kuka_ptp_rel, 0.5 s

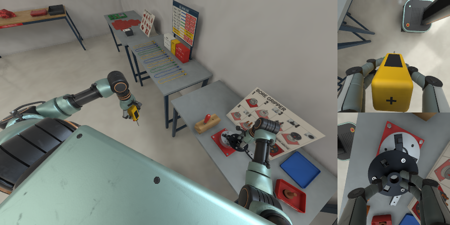R joints 18 5 83 4 -98 9, 531 -273 133, 6 -1 -100, 98 -18 6, 24, tips 0 -21 145, 12 21 146, -12 20 146. L joints -10 65 128 64 -96 34, 353 373 280, 0 0 -100, -100 0 0, 36, tips 0 26 145, 12 -27 147, -12 -27 146. Torso joints 930. Base. Camera 118 32 830, 50 24 -83, 43 -90 0

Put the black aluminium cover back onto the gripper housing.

R: PTP_REL {A1 4.93, A2 -6.08, A3 -7.75, A4 -7.44, A5 3.10, A6 23.62}
R: GRIP(9.6)
L: PTP_REL {A1 0.01, A2 -0.06, A3 0.17, A4 -0.06, A5 -0.11, A6 0.13}
L: GRIP(20.6)
